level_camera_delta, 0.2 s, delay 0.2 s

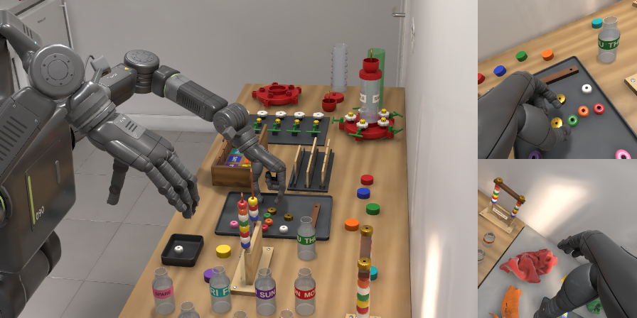R -149 481 825, 0 100 0, 98 0 -20, 96, tips 15 -12 123, 21 106 124, 4 106 125, -13 107 122, -28 104 102. L 29 859 1451, -8 94 -34, -98 0 21, 16, tips 15 -25 124, 16 -69 125, 6 -44 74, -10 -40 66, -22 -39 60. Base. Camera 914, -2 46 89, 100 5 0

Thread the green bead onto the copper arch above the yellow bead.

R500500500500500500500 L500505500500500500501t500500500i500500500m500500500r500500500l501500500 B500500500
